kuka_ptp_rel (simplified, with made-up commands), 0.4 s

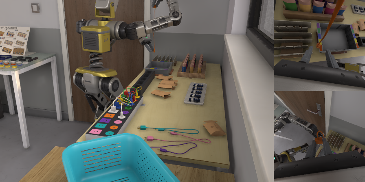R joints 112 51 -54 92 -65 101 -1, 412 -194 1239, 34 54 -77, 85 -53 0, 22. L joints 82 8 -87 82 -82 54 -21, 440 -157 886, -4 -64 -77, -100 0 5, 44. Torso joints 333. Base. Camera -1478 -1189 1320, 80 49 -34, 52 -85 0

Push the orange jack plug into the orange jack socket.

R: GRIP(0.2)
L: PTP_REL {A1 -2.47, A2 -1.50, A3 1.59, A4 -2.32, A5 -0.37, A6 -4.19, A7 -3.08}
L: GRIP(36.4)
